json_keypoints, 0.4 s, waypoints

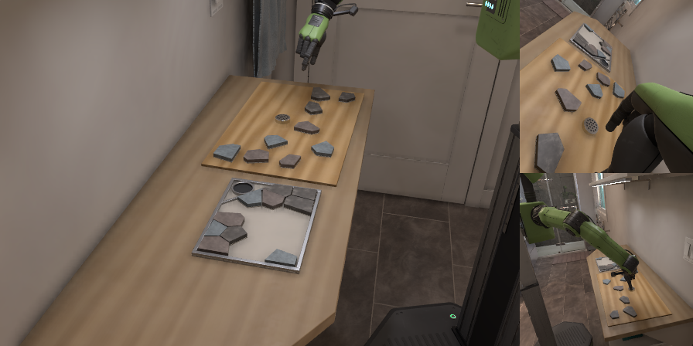R 350 -547 142, 18 2 -98, 54 83 11, 39, tips 14 10 124, 15 84 126, 6 44 74, -10 40 66. Base. Camera 724 974 732, -13 -84 -53, -99 15 1
{"arm": {"points": [328.2, -548.5, 260.0, 333.9, -570.9, 138.7, 365.7, -522.1, 145.3], "thumb": [14.4, 10.1, 124.3], "index": [14.7, 83.7, 125.6], "middle": [6.3, 43.8, 74.0], "ring": [-10.2, 40.4, 65.8]}, "base": [0.0, 0.0, 0.000]}

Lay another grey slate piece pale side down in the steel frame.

{"arm": {"points": [342.2, -535.0, 225.8, 320.5, -534.4, 104.3, 371.7, -506.6, 109.3], "thumb": [14.5, 9.9, 124.3], "index": [14.7, 83.9, 125.6], "middle": [6.1, 43.9, 73.6], "ring": [-10.2, 40.4, 65.9]}}
